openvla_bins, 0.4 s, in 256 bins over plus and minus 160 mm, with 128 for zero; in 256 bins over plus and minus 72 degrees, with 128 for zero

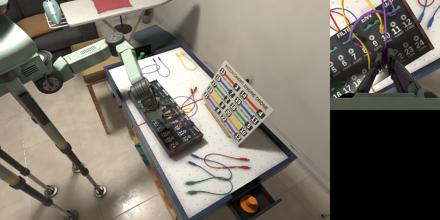R -1 65 997, 38 58 72, -2 78 -62, 11. Base. Camera 1660, 0 -63 -78

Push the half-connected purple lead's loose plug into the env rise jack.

128 129 129 128 128 128 16 128 128 128
